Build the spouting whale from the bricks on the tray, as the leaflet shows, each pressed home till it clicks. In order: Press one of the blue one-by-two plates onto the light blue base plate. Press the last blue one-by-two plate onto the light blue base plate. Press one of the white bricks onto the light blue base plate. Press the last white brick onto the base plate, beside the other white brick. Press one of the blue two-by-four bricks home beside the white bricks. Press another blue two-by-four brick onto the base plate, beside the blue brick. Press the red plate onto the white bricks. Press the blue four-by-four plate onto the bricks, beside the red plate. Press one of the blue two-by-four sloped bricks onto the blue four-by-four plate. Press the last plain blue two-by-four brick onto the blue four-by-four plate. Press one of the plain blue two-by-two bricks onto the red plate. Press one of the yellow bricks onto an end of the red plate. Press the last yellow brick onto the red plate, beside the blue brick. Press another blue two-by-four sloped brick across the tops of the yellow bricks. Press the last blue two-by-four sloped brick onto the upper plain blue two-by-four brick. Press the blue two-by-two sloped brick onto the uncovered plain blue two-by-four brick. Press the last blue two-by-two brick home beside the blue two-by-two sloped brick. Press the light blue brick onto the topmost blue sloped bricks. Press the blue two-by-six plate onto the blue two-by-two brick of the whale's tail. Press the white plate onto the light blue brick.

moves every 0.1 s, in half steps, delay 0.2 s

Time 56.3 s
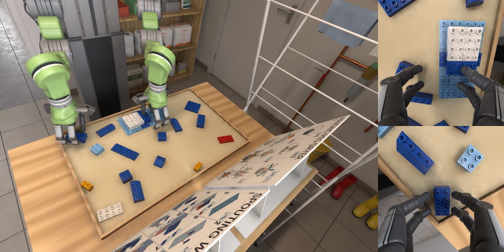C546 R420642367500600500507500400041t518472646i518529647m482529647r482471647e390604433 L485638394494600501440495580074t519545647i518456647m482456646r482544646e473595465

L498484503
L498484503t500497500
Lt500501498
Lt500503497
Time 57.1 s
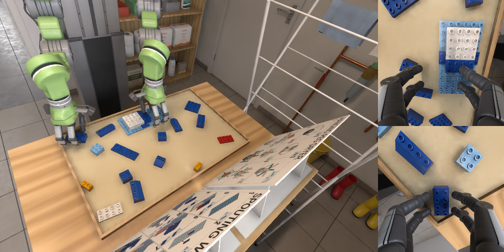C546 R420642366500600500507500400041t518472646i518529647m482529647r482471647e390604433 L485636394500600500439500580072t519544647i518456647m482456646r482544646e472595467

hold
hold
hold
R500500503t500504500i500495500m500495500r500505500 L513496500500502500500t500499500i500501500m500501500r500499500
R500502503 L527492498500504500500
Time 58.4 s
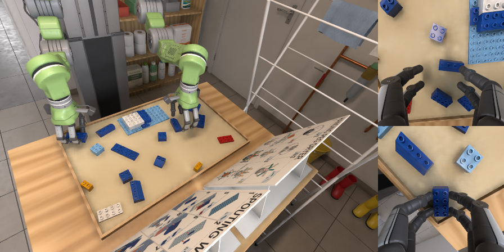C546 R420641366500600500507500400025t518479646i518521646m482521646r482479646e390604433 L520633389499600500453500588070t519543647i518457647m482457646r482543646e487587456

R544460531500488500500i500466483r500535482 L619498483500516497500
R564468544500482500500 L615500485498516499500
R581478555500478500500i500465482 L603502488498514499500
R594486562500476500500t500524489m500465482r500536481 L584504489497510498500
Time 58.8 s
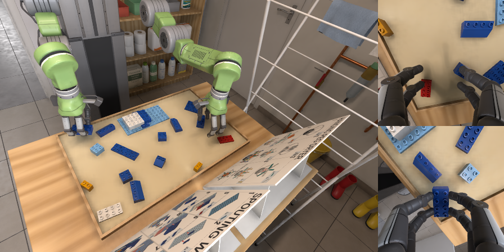C546 R429634372500600500516500401025t518479646i518521646m482520646r482479646e390599433 L545633385499600501464499593070t519543647i518457647m482457646r482543646e501579447

R598490566501476498500 L559504492497508498500
R598492566501474498500 L535504494
R598496566501474498500 L514504498500502497500
R598498566501474498500
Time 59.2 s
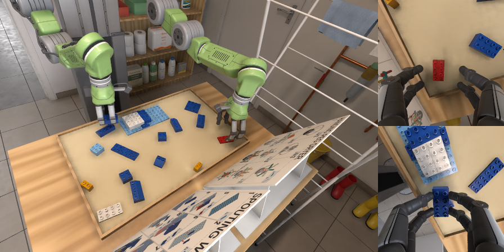C546 R450632386499600500534500406025t518479646i518521646m482520646r482479646e394597431 L559634383499600500470500595070t519543647i518457647m482457646r482543646e510572443

R598500566501474498500
R597502564501474498500 L497498500
R589504558502478497500
R575506550502480497500
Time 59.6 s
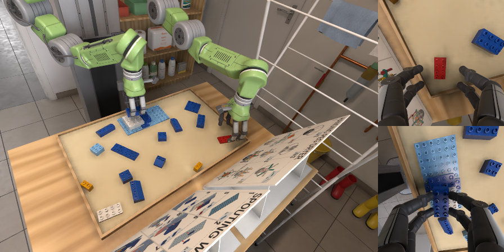C546 R472632399499600499551500414025t518480646i518521646m482520646r482479646e406597428 L560635383500600500470500595070t519543647i518457647m482457646r482543646e510572443

R552506535500486497500
R530506520500492497500
R513504510
hold
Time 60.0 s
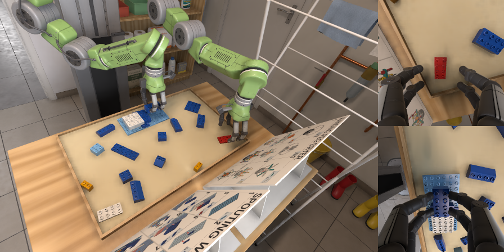C546 R484634407499600499560500420025t518480646i518521646m482520646r482479646e415598428 L560635383500600500470500595070t519543647i518457647m482457646r482543646e510572443

hold
hold
hold
hold
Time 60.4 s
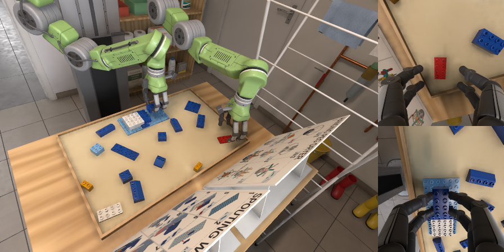C546 R485634408500600500561500420025t518480646i518521646m482520646r482479646e415598428 L560635383500600500470500595070t519543647i518457647m482457646r482543646e510572443

R497498500
L496496502
hold
R497498500
hold
R497498500
Lt500502500i500499500m500498500r500502500
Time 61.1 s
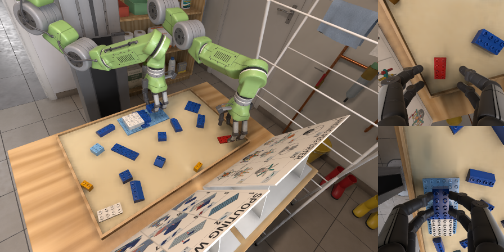C546 R484634407500600500561500420025t518480646i518521646m482520646r482479646e415598428 L560634383500600500470500595070t519543647i518457647m482457646r482543646e510572443

Lt500509502i500491502m500491502r500509502
Lt500519502i500480502m500480502r500520502
Lt500523501i500474500m500474500r500526500
Lt500519499i500479498m500478498r500522498
Lt500512498
Lt500507498m500495499r500505499
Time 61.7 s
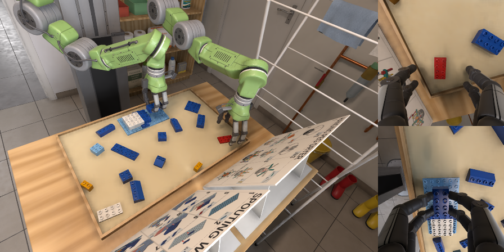C546 R484634407500600500560500420025t518480646i518521646m482520646r482479646e415598428 L560634383500600500470500595115t519565649i518434648m482434648r482566648e510572443

hold
Lt500501500
R497506500502500501500 Lt500491500i500505500m500506500r500494500e502508497
R497518498 L497496500t500487500i500511500m500511500r500488500
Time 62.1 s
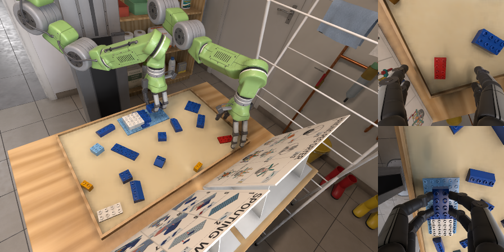C546 R484634407500600500560500420025t518480646i518521646m482520646r482479646e415598428 L560634383500600500470500595126t519575646i518427647m482426647r482574647e510572443

R497526498502500501500 Lt500489500i500511500m500511500r500489500
R497526498 Lt500492499i500510499m500511499r500489499
R496522499 Lt500494500i500510500m500511500r500489500
R496512499 Lt500495500i500511500m500511500r500489500
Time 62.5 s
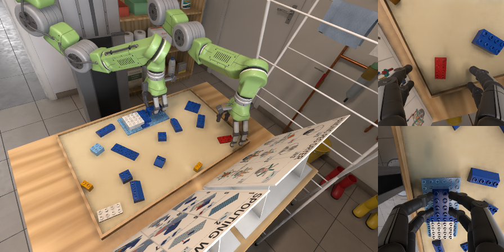C546 R484638407499600501561502420025t518480646i518521646m482520646r482479646e415601428 L560634383500600500470500595108t519562647i518438647m482437647r482562647e510574443

R497506500 Lt500495500i500512500m500512500r500488500
R497506500 Lt500493500i500511499m500511498r500489497
R497506500 Lt500492499i500511493m500511493r500488492
R496508502 Lt500492500i500512488m500513487r500487486
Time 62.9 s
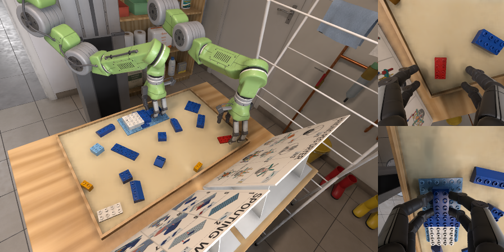C546 R484641407499600501561501420025t518480646i518521646m482520646r482479646e415603428 L560634383500600500470500595087t519554647i518451647m482452647r482548647e510574443

Re500494500 Lt500492497i500512485m500512486r500488487
R497508500t500525488i500464481m500464481 Lt500491494i500510490m500510491r500491492
Rr500537480 Lt500491490i500503495m500503496r500497497
R496508502502500501500 Lt500489487i500503499m500503499r500498499
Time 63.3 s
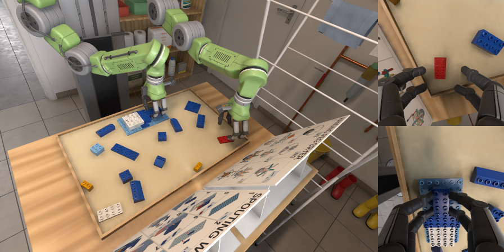C546 R484641407500600501561501420024t518480645i518521646m482520646r482480646e414603428 L560634383500600500470500595060t519544645i518468633m482468633r482531632e510573443

Rt500526488i500463481m500463481 Lt500489491i500501499
Lt500492500i500509497m500510497r500491497
L499498502t500505505i500501500m500501500r500499500
Lt500503499
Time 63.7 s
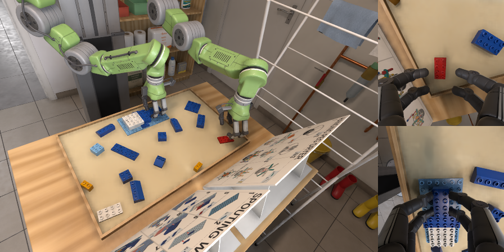C546 R484641407500600502561501420024t518480645i518521646m482520646r482480646e414603428 L560634383500600500470500595042t519530632i518471630m482472631r482528631e510573442

R497506500t500516494i500476490m500476490r500524490 L499506502t500499495m500496501
R497502500t500503499i500495499m500495499r500505499 L500522500
R496498502t500499500i500501500m500501500r500499500 L498540499t500499499i500504499m500503499r500496499
R498498503t500499500i500501500m500501500r500499500 L498554499t500498499i500499500m500499500r500501500
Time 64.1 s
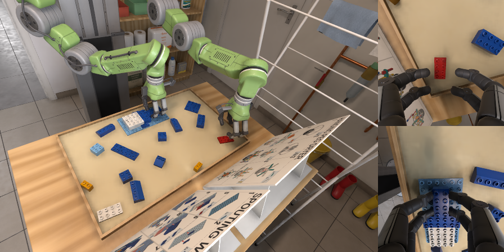C546 R484641407499600502561502420025t518479646i518521646m482521646r482479646e415602427 L560635383500600500470500595042t519530632i518472630m482473631r482527631e511574442

R499490502t500499500i500501500m500501500r500499500 L498554499i500499500m500499500r500501500
R497470500t500498500i500502500m500501500r500498500 L499540502
R502462494t500492500i500508500m500508500r500492500 L496522502
R518474476497500498500t500487500i500513500m500513500r500487500e521470489 L496508502e500504500
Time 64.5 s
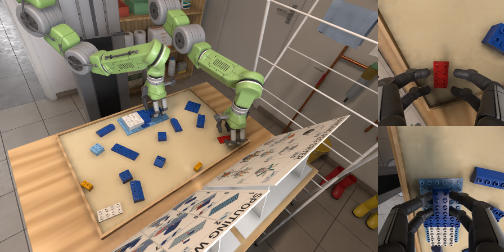C546 R484639407499600502561502421030t518477646i518523646m482523646r482477646e415601427 L560647382500600501470499595040t519528630i518473630m482473630r482527630e511576442

R527490465t500490500i500510500m500511500r500489500e531482483 Le503500500
R523502470e528496484 L499498502
R512514481e515506491
R503530492
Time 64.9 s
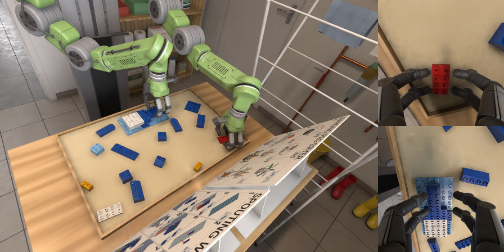C546 R488635401500600501561501420053t518465646i518534646m482534646r482465646e420597425 L560648382500600500470500595040t519528630i518472630m482472630r482528630e511577442

R498538499
R493538502t500499501
R492540504r500499502
R493538502497500500500t500498502
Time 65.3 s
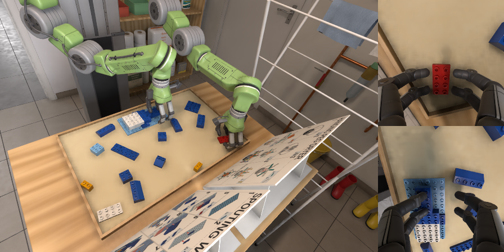C546 R490639400500600501561501421053t518465645i518535646m482536646r482465644e421599424 L560648383500600500470500595040t519528630i518472630m482472630r482528630e511578442

hold
Rt500497503r500498504
R493530502t501497502r500498504
R492512504t501497502r500498504
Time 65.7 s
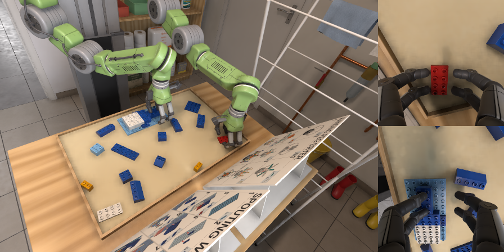C546 R490639400500600503561502421053t518465646i518535646m482536646r482465644e421598423 L559648383500600500470500595040t519528630i518472630m482472630r482528630e511577442

R492496504r500498504
R495484504t500496501
R495478504
R495482504t500498500r500500499
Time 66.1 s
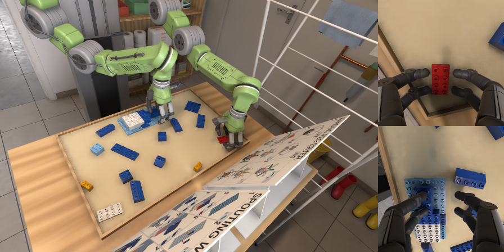C546 R490638399498600502561502421054t519464647i518535646m482536646r482464648e421598424 L560649382500600500470500595040t519528630i518472630m482473630r482528630e511578442

Rt500501499r500501498
Rt500502499r500501498
hold
hold
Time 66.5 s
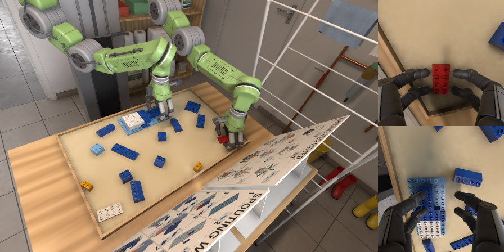C546 R489635400500600500561500421056t519462647i518535646m482536646r482463648e420597424 L560648383500600500470500595040t519528630i518472630m482472630r482528630e511578442

R492492497500494500500t500499500i500503501m500502501r500498500 L497500500t500498500i500501500m500501500r500499500
R483488489499486502500t500493500i500508501m500508501r500493500 L497502500t500493500i500507500m500507500r500493500
R465490473498472503500t500492500i500509500m500509500r500492500 L496500502t500488500i500512500m500512500r500488500
R449492458496456502500e467478497 Li500512500m500512500r500488500e501500498
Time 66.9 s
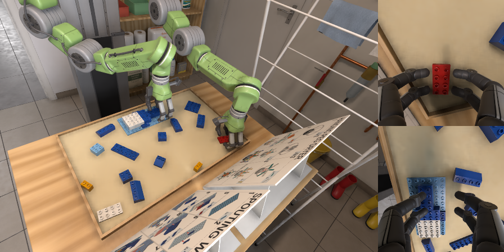C546 R489634399500600500563500423057t519463647i518537647m482537647r482463647e420596424 L560649382500600500470500595038t519527630i518473630m482473630r482527630e511577442

R431492442495438504500t500497500 Lt500501500i500501500m500501500r500499500
R417494431492424504500 Lt500501498i500505497m500505497r500495497
R409496425491418505500i500501500r500499500
R409492422489416504500 Lm500504497r500495497
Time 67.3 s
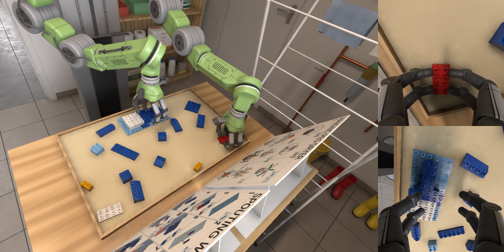C546 R477633389498600496587499451072t519455647i518544646m482545646r482456647e410593424 L560648382500600500470500595027t519521631i518478631m482479631r482521632e511578442

R409492422489416501500 Li500503499m500503498r500496498
R407492424490416500500 Lm500503499
R407492424490416500500 L498498503
R409492422488418499500 L498492503500502500500
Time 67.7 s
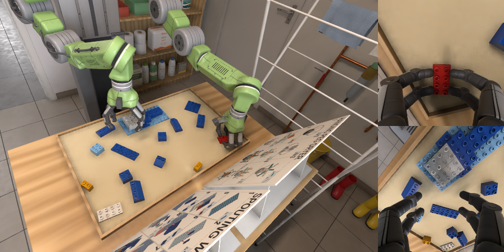C546 R457631372502599489599499512073t519455647i518545646m482545646r482455647e398592427 L560649382500600500470500595026t519522630i518480630m482479630r482521630e511578442

R418492432490426497500 L490484503500504500500
R431494445492438497500 L478474503500508500500t500499499i500503499m500504499r500495498
R452492461494458498500 L455472506500516500500i500504498m500505498r500494497
R470492477496474499500 L430476509500524500500t500498499i500505498m500506498r500493497
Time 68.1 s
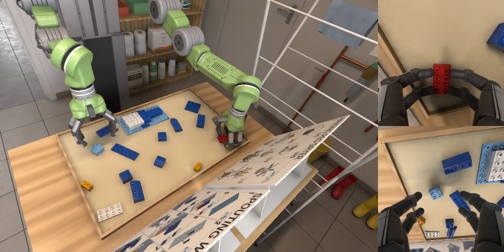C546 R440630356512598487577499564073t519455647i518545646m482545646r482455647e393590427 L559647382500600500472500596026t519522630i518480630m482480630r482521630e509579443

R485494491 L404478510500532500500m500507497r500492497
L390478511500538500500t500497498i500506497r500491496
R499500502500500500500 L383480511500542500500t500496498i500507497m500508496r500490496
L381484510502542501500i500508496m500509496
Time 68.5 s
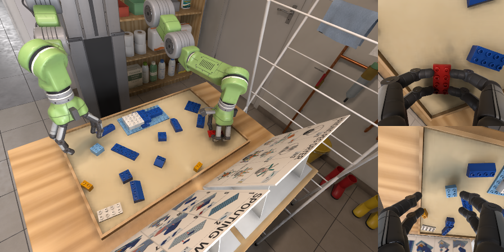C546 R434629351515598487565500576073t519455647i518545646m482545646r482455647e393589426 L542641384500600499491501600026t519522629i518480630m482480630r482521630e497588449

L381488510502542501500t500495498i500509496m500510495r500489495
L381490510502542501500i500510496m500511495r500488495
L383494511502542501500t500494497i500511495m500512494r500487494
L383496511502542501500r500486493
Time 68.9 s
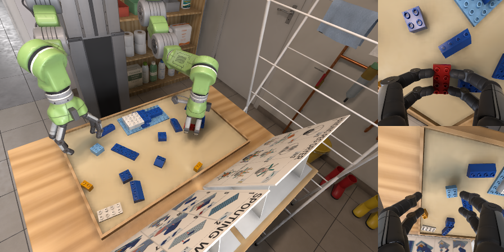C546 R434629351515598487565500576073t519455647i518545646m482545646r482455647e393589426 L517638386501600499522501597026t519522629i518480630m482480630r482521630e484592456

L381496510502542501500
L381498510502542501500
L383500511500542503500
L386504511500542503500
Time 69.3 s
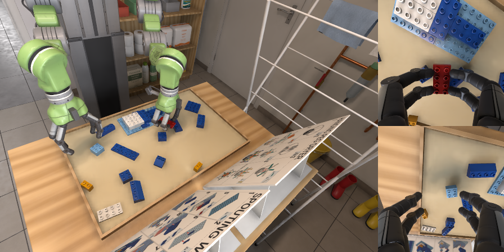C546 R434629351515598487565500576073t519455647i518545646m482545646r482455647e393589426 L492637388501600500551500586026t519522629i518480630m482480630r482521630e474594461

L396504511502538501500
R500498503 L413506508502532501500
L440506506499522502500
L464506505499512502500
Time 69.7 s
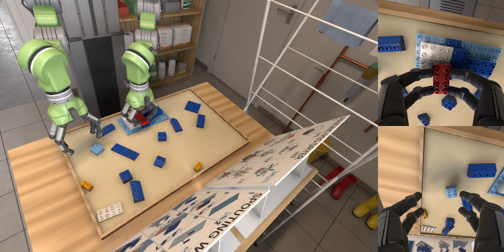C546 R434629351515598487565500576073t519455647i518545646m482545646r482455647e393589426 L469638390501600500574499567026t519522629i518480630m482480630r482521630e467595464

L484502505499506502500
hold
hold
hold
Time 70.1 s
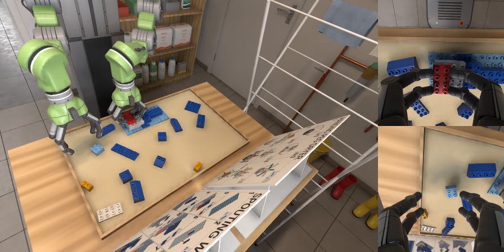C546 R434629351515598487565500576073t519455647i518545646m482545646r482455647e393589426 L461639390500600499580500560026t519522629i518480630m482480630r482521630e465596465

hold
hold
R502498504 L502500501
hold
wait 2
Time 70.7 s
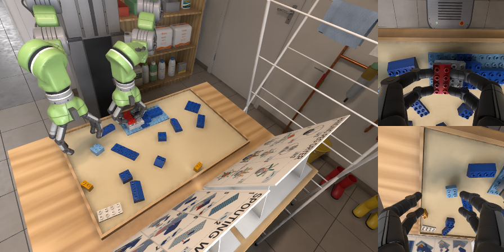C546 R434629352515598487565500576073t519455647i518545646m482545646r482455647e393589426 L462639390500600499580500561026t519522629i518480630m482480630r482521630e465596465

L501504506500498500500
L501506506
L502506504500498500500
L500506503
L499508502
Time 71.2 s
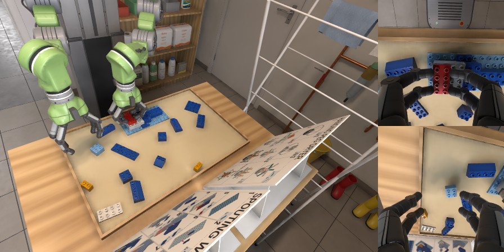C546 R434629352515598487565500576073t519455647i518545646m482545646r482455647e393589426 L462640390500600500579500561026t519522629i518480630m482480630r482521630e465597465

L499514502
L500524503
L500534503
L500540503i500512495m500513495
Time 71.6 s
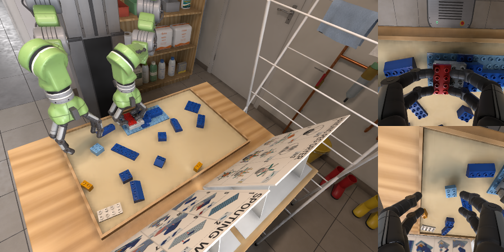C546 R434628352515598487565500576073t519455647i518545646m482545646r482455647e393589426 L462641390500600499579501562026t519522629i518480629m482480629r482522629e465597466

L502546504
R501502496 L502546504
L502540504
L504522505
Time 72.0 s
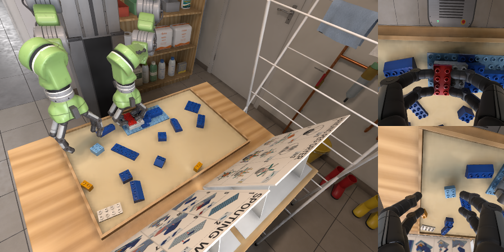C546 R434628353516598487565500576073t519455647i518545646m482545646r482455647e393589426 L462642390500600497579502562027t519524628i518481627m482480627r482523627e465598465

L502506507
L501504506
hold
L502506504
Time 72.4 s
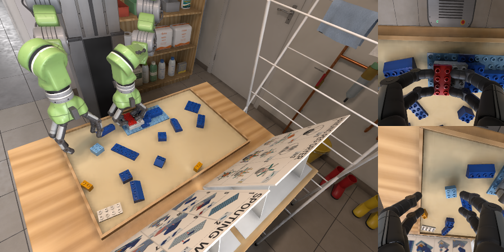C546 R434629352515598487565500576073t519455647i518545646m482545646r482455647e393590426 L462641390500600499579501562026t519523629i518481628m482480628r482523628e465598466

hold
hold
L499506504
L499504504
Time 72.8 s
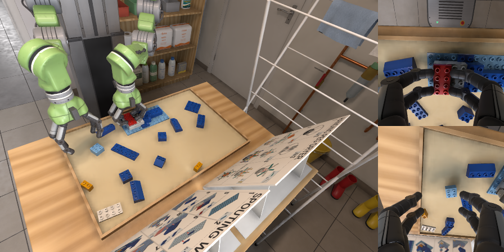C546 R434629352515598487565500576073t519455647i518545646m482545646r482455647e393589426 L462641390500600499579501562026t519523630i518481629m482480629r482522629e465598465

L499506504
L499508504
hold
L499510502
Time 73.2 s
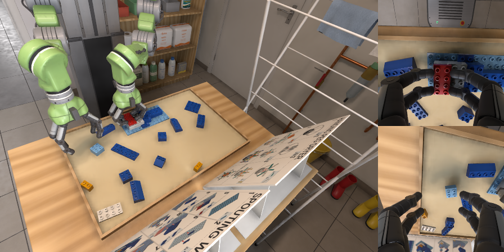C546 R434629352515598487565500576073t519455647i518545646m482545646r482455647e393589426 L462641390500600499579501562026t519523630i518481629m482480629r482522629e465597466

hold
L500510503
L502508504
hold
L502508507
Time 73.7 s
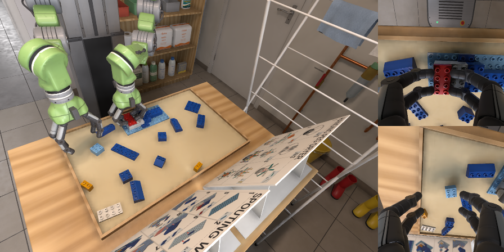C546 R434629352515598487565500576073t519455647i518545646m482545646r482455647e393589426 L462641390500600499579501562026t519523630i518481629m482480629r482522629e465598465

hold
L501508506
L499510504
L499514504
L499522504
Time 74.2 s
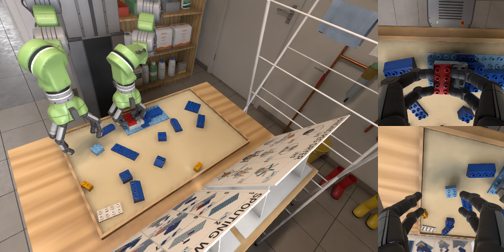C546 R434629352515598487565500576073t519455647i518545646m482545646r482455647e393589426 L462641390500600499579501562026t519523630i518481629m482480629r482522629e465598465

L500534503
L502544504
L501550506
L501558506
